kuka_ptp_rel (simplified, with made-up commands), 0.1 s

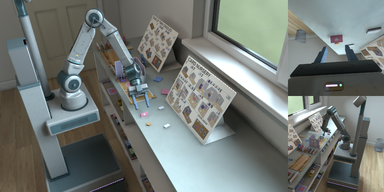R joints -13 29 -35 132 -71 36 -37, 385 -278 774, -10 -76 -64, 99 -12 -1, 56. Torso joints 342. Base. Camera -83 -1432 1710, 32 76 -57, 91 -42 -5

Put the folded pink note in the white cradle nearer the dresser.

PTP_REL {A1 4.32, A2 -0.52, A3 2.68, A4 -3.30, A5 9.37, A6 2.48, A7 -5.96}
